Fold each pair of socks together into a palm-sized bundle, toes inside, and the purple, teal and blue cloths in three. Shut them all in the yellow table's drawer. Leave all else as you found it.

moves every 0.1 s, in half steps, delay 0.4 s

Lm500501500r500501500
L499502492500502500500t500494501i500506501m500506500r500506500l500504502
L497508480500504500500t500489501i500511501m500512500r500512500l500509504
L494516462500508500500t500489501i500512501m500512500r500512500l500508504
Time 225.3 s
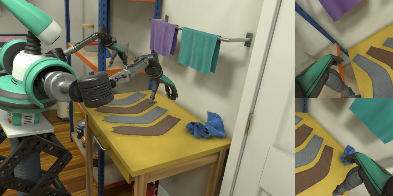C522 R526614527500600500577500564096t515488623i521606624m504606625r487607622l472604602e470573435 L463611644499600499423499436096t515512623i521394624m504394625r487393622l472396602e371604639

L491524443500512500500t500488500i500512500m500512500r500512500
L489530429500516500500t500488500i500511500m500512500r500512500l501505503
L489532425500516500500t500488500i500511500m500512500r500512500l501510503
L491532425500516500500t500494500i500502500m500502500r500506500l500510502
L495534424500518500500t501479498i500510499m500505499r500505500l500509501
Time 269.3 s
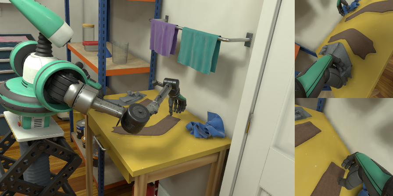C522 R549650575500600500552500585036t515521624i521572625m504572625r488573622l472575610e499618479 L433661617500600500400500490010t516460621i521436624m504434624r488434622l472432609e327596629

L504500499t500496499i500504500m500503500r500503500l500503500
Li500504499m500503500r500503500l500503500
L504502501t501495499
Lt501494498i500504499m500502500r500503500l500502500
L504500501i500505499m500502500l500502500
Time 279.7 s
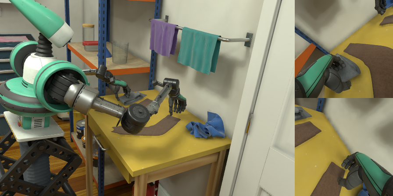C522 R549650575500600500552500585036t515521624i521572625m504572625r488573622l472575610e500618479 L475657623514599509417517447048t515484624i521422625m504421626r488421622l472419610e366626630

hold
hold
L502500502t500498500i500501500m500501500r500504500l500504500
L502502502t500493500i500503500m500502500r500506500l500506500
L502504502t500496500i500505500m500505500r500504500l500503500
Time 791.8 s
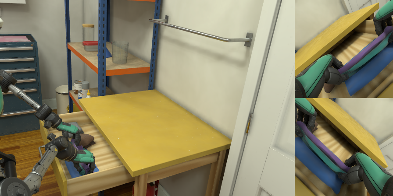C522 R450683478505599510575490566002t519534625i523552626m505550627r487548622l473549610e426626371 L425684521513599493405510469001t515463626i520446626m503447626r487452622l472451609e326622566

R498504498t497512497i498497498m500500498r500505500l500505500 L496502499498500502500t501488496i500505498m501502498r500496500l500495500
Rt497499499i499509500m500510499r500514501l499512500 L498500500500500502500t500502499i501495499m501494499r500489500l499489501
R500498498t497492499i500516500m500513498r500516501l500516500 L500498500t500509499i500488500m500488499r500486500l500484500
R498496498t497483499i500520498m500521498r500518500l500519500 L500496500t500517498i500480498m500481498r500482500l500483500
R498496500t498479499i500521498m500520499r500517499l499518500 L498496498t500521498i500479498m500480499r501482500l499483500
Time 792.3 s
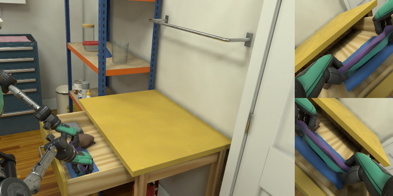C522 R448684476502600507574494566002t518535625i522553626m504550626r487548622l472550610e426626371 L423686520509599492405506469001t515463626i520446626m503447626r487452622l472451609e326623566

R498496500t500481500i500517499m500518501r500518499l500517500 L498496498t500519500i500483499m500482500r501482500l500485500e505494505
R498496500t500483500i500515500m500517501r501514500l501516500 L498496498t500517501i500485501m500484501r501486500l500481499
R500496498498500502500t501484501i500515501m500518501r501518500l501515498 L500496500498500502500t500516501i500485501m500484501r500484500l500482497
R500496498t500486500i500513500m500516500r500516500l501512497 L500496500t500515500i500485500m500485500r500482500l501484496
R498496500i500508500l500509496 L500496500
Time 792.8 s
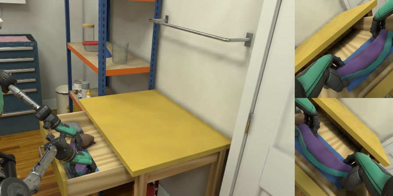C522 R447684476502600506575495566042t514519624i521577624m504574624r487573622l472575610e426626371 L422686520508599492405505469040t515480623i521424624m504425624r487428622l471427610e327622566

R498496500 L498496498t500506500
R498496500m500501500 Li500499500
R498496498 L498498498l500499500
R498496498 L498496498500500502500
R500496498498500500500
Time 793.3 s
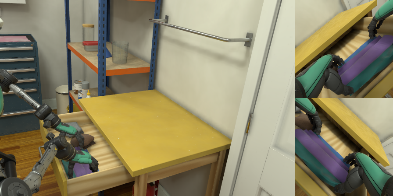C522 R447683476501600506575496566083t515498624i521596625m504597625r487596622l473594607e427626371 L422685519507599491405504469083t515502624i521404625m504404625r488404622l472403606e327621567

R500496500 L500496500
L500496500
R500496500500500502500 L500496500
L500496500
R500496500 L500496500500500502500
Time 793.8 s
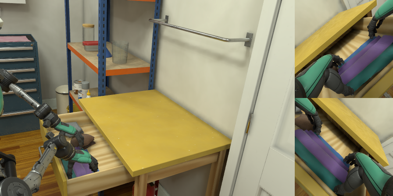C522 R447682476500600505575496566085t515497624i521596625m504597625r487597622l473594607e427626371 L421684519506599491405503469085t515503625i521403625m504403625r488403622l472403606e327621567

L500496500
R500496500498500500500 L500496500
R500496500 L500496500498500500500
R500496500 L500496500
R500496500 L500496500
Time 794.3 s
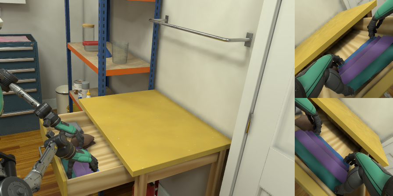C522 R447682476500600505575497567085t515497624i521596625m504597625r487597622l473594607e427625371 L421683519506599491405503469085t515503625i521403625m504403625r488403622l472403606e328621567

hold
hold
hold
R506488499 L506488497
R512478498504500497500t500502500i500498500m500497500r500498500l499501500 L514478496502500498500t500498500i500503500m500502500r500502500l500501500
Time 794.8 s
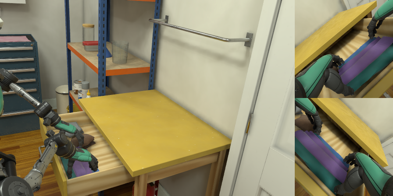C522 R447681476499600504575498567085t515497624i521596625m504597625r487597622l473594607e427625371 L421683519505599491405502469085t515503625i521403625m504403625r488403622l472403606e328621567

R521474503507500493500t500506501i500497501m500499500 L523474503503500491500t500497500
R526480510509500491500t500504500i500497500m500498500l499499500 L526478510504500487500t500490501i500506501m500503500r500505500l500503501
R535486519509500491500t500504500i500498500r500497500 L533486519504500487500t500497500i500503500m500503500r500503500
R540494522509500491500t500509500i500495500m500497500r500495500l500497501 L538494523504500487500t500497500i500503500m500502500r500505500l499501500
R540502524509500491500t500503500m500495500 L540502524504500487500t500492500i500506500m500504500
R538510523507500491500t500502500i500496500m500495500r500496500l500498501 L540510522502500490500t500498499i500503500m500505500r500504500l499499500
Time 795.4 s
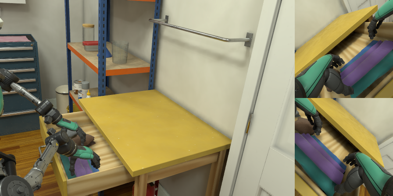C522 R450677476502600507574493566080t515500624i521594626m504595625r487595622l472595607e428624370 L425679519509599492405506469080t515501625i521406625m504405625r488404622l473407608e329621567

R533516517t500501500i500499500m500499500e507506517 L533516519501500494500t500499500m500502500
R529522516502500498500t500506500i500497500m500499500 L529520516t500493500i500505500m500504500
R522524511t500499500i500499500m500498500l500499501 L520522511t500501500i500499500m500501500
R511524506 L513524506i500499500
R505520503i500501500 L505520503
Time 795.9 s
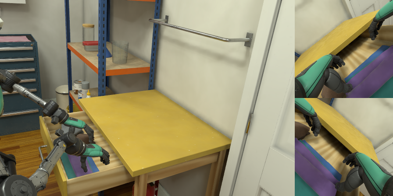C522 R460677482510599514574483566069t515506624i521589625m504590625r487590622l472591608e429626373 L435679525519598495406517470066t515493625i521412625m504411625r488411622l473411609e331622566

R500516500 L500516502
R500508500l500502499 L500510500
hold
R500500500
Rl499503499
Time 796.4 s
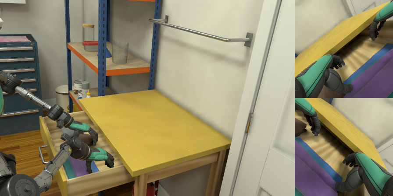C522 R464683484511598514573483566068t515506624i521588625m504588625r487589622l473589609e429628377 L439684527519598495406517470067t515494625i521412625m504412625r488411622l472410609e334624565

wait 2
R500502500498500502500t500497500i500503500m500502500r500502500l499505498 L500502500500500502500t500503500i500497500m500497500r500497500l500498499
R500506500m500503500r500503500 L500506500501500504500l500497499
R498508500497500505500t500495500i500505500m500505500r500505500l499507498 L498506498499500504500t500505500i500495500m500495500r500495500l500495498
R498506498495500505500t500498500i500502500m500503500r500503500l499505498 L498506498497500507500t500503500i500497500m500497500r500498500l500496498e509494505
R498504498495500505500t500495500i500505500m500505500r500505500l499507497 L498504498497500507500t500506500i500495500m500495500r500495500l500495498
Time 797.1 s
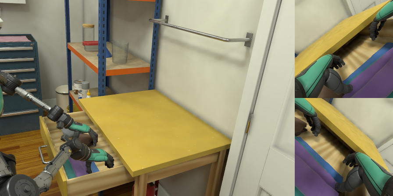C522 R464684484511598514573483566068t515505624i521588625m504588625r487589622l473588609e429628377 L439685527519598495406517470067t515494625i521412625m504412625r488411622l472410609e334625564

R498504498495500505500t500497500i500503500m500503500r500502500 L498504500499500506500t500503500i500497500m500497500r500497500
R495502497495500507500t500494500i500506500m500506500r500505500l499507497 L495504497499500506500t500506500i500495500m500495500r500494500l499493497
R493500497497500507500t500497500i500503500m500503500r500503500 L493502495497500509500t500503500r500497500l500496498
R491500495497500505500t500494500i500505500m500506500r500506500l499507497 L491500495497500509500t500506500i500494500m500494500r500494500l500496498
R491500495495500505500t500497500m500503500r500503500 L491500495499500506500t500503500i500497500m500497500r500497500l500498499
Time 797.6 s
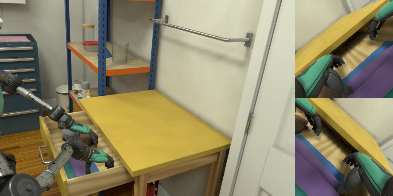C522 R463686484507599510574488566080t515499624i521594626m504594625r487595622l473592608e430628378 L439687527515599494406512469080t515501625i521406626m504406625r488405622l473406607e335624565

R489498494495500505500t501495499i500505499m500506500r500506500l500506497 L489498494499500504500t500505499i500496499m500494500r500494499l500496498
R487496494497500505500m500503500r500503500 L487498492499500504500t500502499m500497500r500497499l500498499
R487498492496500503500t500496499i500504499m500505500r500505500l500504498 L487496494499500506500t500504499i500496499m500495500r500495500l500497498
R487498492496500503500t500497499 L487496492i500497499
R484494490498500502500 L484494490498500502500
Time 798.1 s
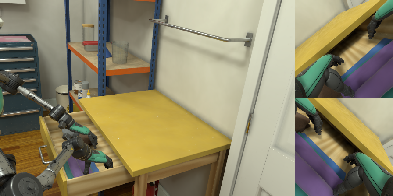C522 R462686483502600507575494566094t515492624i521601626m504601626r487601622l472599605e430628379 L437688526509599492405506469094t515508624i521398626m504399625r488399622l472399604e336623565

R482492491 L480494489
R480492491 L482490491
R480490489 L482490491
R484490488 L482490491
R487490492 L484492490
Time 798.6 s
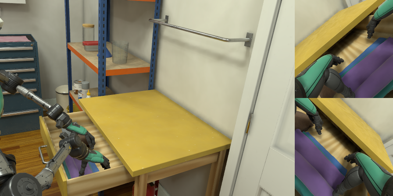C522 R458685480499600504575498567096t515488623i521606624m504606626r487607622l472604603e430627377 L432687523505599491405502469096t515512623i521398625m504394625r488393622l473399604e335623565

R487490494 L489492492
R489490496 L491490495
L494494499
hold
L500500498
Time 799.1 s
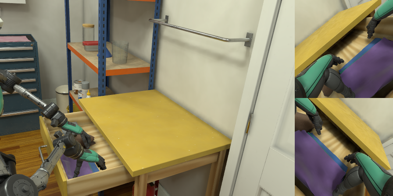C522 R453683478499600504575498567096t515488623i521606624m504606626r487607622l472604602e429626374 L428684521505599491405502469096t515512623i521398626m504394625r488393622l473399604e332622566

hold
hold
hold
R500494498t500502501i500498501m500498500r500498500l500499500 L500494500t500496501i500499500m500504500r500505500l499500500
R500486498 L500486500502500500500t500494501i500501500m500502500
R500474500502500498500 L500474502504500497500t500499500i500499500m500502500r500501500
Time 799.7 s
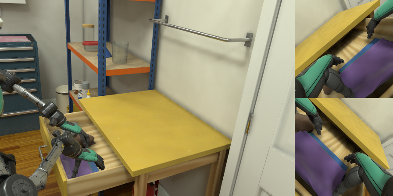C522 R452682478499600504575498567096t515488623i521606624m504606626r487607622l472604602e429626374 L427683520505599491405502469096t515512623i521398626m504394625r488393622l473399604e332622566

R500466500503500495500 L500466502503500495500t500496501i500503500m500505500r500503500l499500500
R502456498505500495500e508480489 L499456504505500493500t500493501i500504500r500504500l500503502e498482510
R506450497507500493500 L501450506505500493500m500505500r500504500
R513442494509500491500 L503444510505500491500t500495500i500503500m500505500r500504500
R519440491510500488500 L504442514506500487500t500498500i500501500m500502500r500505500
R523440488510500488500 L505444517506500485500t500491501i500505501m500504500
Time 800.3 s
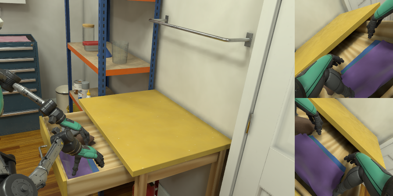C522 R452677477501600505575496567096t515490624i521604625m504605626r487605622l473600605e429624373 L427679521507599492405504469095t515509624i521399626m504397625r488397622l472401605e331621567

R524444486510500488500 L507448517506500485500t500497500i500503500m500504500l500501501
R528454484510500488500 L505456519508500485500t500493499i500508499m500510500r500506500l500506502
R528462482509500491500 L503464518508500485500t500493499i500508499m500512500r500511500l500509503
R529468477507500491500 L501470520506498485500t500493499i500509499m500506500r500511500
R533470475507502491500 L501472520506498483500t500496500i500505500m500505500r500504500l499502500
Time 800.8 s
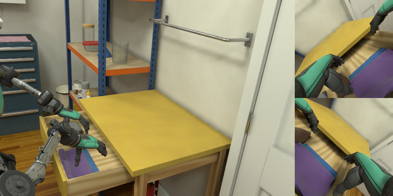C522 R456662476509599513574484566096t515490624i521604625m504605626r487605622l473600605e431617367 L428665524517599497406515470080t515499625i521405626m504404625r488405622l472404607e329616570

R534472471507502491500 L499476520507498483500t500496500m500501500r500503500l499500499
R537472466507502491500 L497476521507496483500t501489500i500506500m500504500l499499498
R541474461507502491500 L497476523507496483500t500499500i500502500m500501500l499497498
R542476457507502491500 L497480523507496483500t500502500m500501500l500499499
R544480455505502491500 L497484523507496483500i500498500l500499499
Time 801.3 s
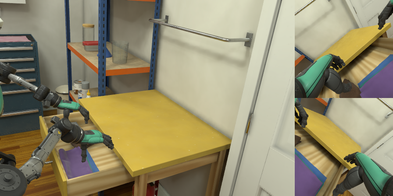C522 R463653471517596520572474564096t515490624i521604625m504605626r487605622l473600605e430607360 L430656529529596503409528470059t515490624i521416625m504415625r488416622l473416611e324612572

R545484453505502491500 L496488525507496483500
R547488450505504491500 L494490525507494483500
R547492450503504493500 L494492525507494483500e482488501
R536494460501502496500 L495496519506496485500
R526498472499502496500 L496500515504498489500
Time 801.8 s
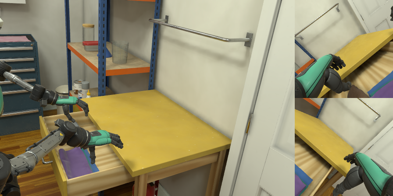C522 R475646461526593525570463561096t515490624i521604625m504605626r487605622l473600605e428591352 L430649535545589511416546470053t515487624i521419625m504418625r488417622l473416610e318609572

R512500486500502498500
hold
hold
R500500500
L500498500t500497500i500503500m500503500r500503500l500504500
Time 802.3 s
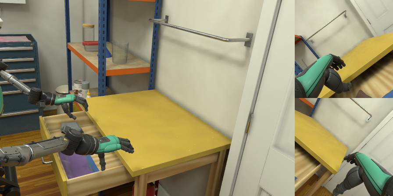C522 R485644450532591527569458558096t515490624i521604625m504605626r487605622l473600605e425578349 L429647541556581518425558470054t515488624i521418625m504418625r488417622l473416609e313607572

L497498505503498495500t500491500i500508500m500508500r500508500l500509500
L492498511505496491500t500488500i500512500m500512500r500512500l500512500
L483500519508494485500t500496500i500502500m500501500r500506500l500504500
L477498524511494478500t501490498i500505499m500502499r500505499l500504500
L473500524513492476500t500499500i500503500m500503500r500503500
L471500525513492476500t500498500i500502500m500502500
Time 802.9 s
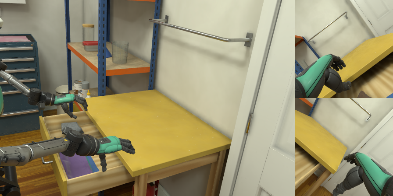C522 R486644450532591527570458558096t515490624i521604625m504605626r487605622l473600605e425578349 L429647542558579520426561470045t515483624i521423625m504423625r488422622l473422609e313607572

L469500521513492476500t500491498i500506499m500504499
L468502519513494478500t500500501i500501500m500502500
L468502517511494480500t500494499i500503500m500502500
L466502515509494480500t500503501i500499501m500500501r499503500l500502500
L463504512507494483500t500497500i500505500m500505500r499506500l500508500
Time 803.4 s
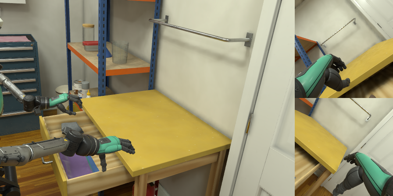C522 R486644450532591527570458558096t515490624i521604625m504605626r487605622l473600605e425578349 L422646549570564531442576473032t515476624i521430625m504428625r488430622l473428609e307605571

L457506509508494485500i500504500m500511500l500505500
L448510502508496485500i500504500m500510500r500506500l500505500
L439512495508496487500t500497500i500504500m500505500r500505500l500505500
L432516490506494489500i500504500m500502500
L431518486506494489500t500497500i500504500m500503500r500505499l500505500
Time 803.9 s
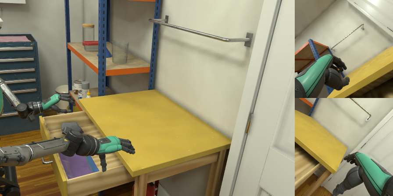C522 R486644450532591527570458558096t515490624i521604625m504605626r487605622l473600605e425578349 L414647553578548540457588477023t515472624i521434625m504432625r487434622l472432609e303605570

L430520480505496491500t500497500i500504500m500505500r500506499l500505500
L434522476505498491500t500497500i500504500m500505500r500506500l500505500
L431528472t500497500i500504500m500505500r500505500l500505500
L431536470501500496500t500497500i500504500m500505500r500504500l500505500
L432542468501500496500t499496500i500505500m500504500e494524487
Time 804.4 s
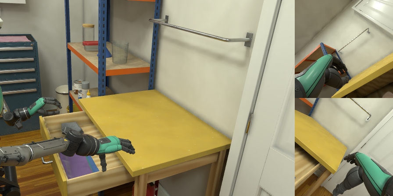C522 R486644450532591527570458558096t515490624i521604625m504605626r487605622l473600605e425578349 L397650551581536546468593482012t515468624i521440625m504441625r487442622l472439609e299604568

L439548469i500505500e498532484
L452556477502500498500t500496500i500504500
L467564483t500496500
L480574489t500496500
L489580492t500499500i500502500m500501500
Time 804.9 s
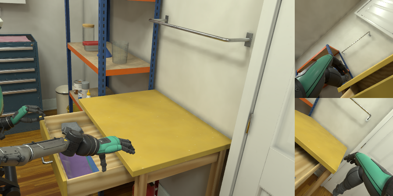C522 R486644450532591527570458558096t515490624i521604625m504605626r487605622l473600605e425578349 L379658543583531547473595484000t515463624i521446625m504449625r487449621l472446609e296607565

L498582498t501493498i500505498m500502499
L505574503t502486494i499510496m500504498
L509556507t502484494m500504498
L509538505t501494498i499504498m500501499
L505518503t501498500i500503499m501500500
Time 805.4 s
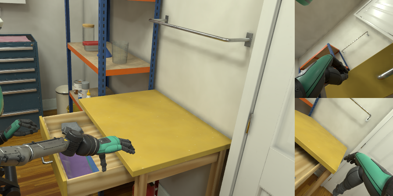C522 R486644450533591527570458558096t515490624i521604625m504605626r487605622l473600605e425578349 L372677539583530547474595485000t515460624i521448626m504450625r487449621l472447609e297619559

Lt501499499i500502499m501500500
L500500500m500501500
Lm499501500
hold
L505502503
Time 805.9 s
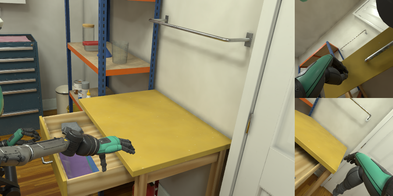C522 R486644450532591527570458558096t515490624i521604625m504605626r487605622l473600605e425578349 L373688540583530547474595485000t515458624i521449626m504450625r487449621l472447609e300628553

L509504507
L518508511
L524508515t501497500i499503500
L529504516
L531502516
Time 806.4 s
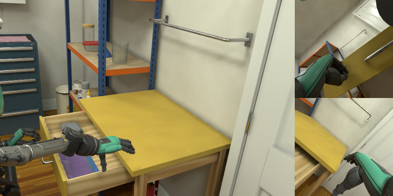C522 R486644450532591527570458558096t515490624i521604625m504605626r487605622l473600605e425578349 L374688540583531547474595484000t515459623i521449625m504451625r487449621l472447609e300628553

L538502523t501496499
L542502526i501500500
L544502526
L544502524t501496498
L542500522i500499500
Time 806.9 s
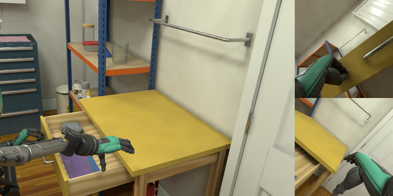C522 R485643449533591527570458558096t515490624i521604625m504605626r487605622l473600605e425578349 L379689543583530547474595485000t514461624i520451625m504451625r487449621l472447609e302629553

L542500524
L542500524
L542502524t501496499
L542502524i501498501e523504507
L542500524
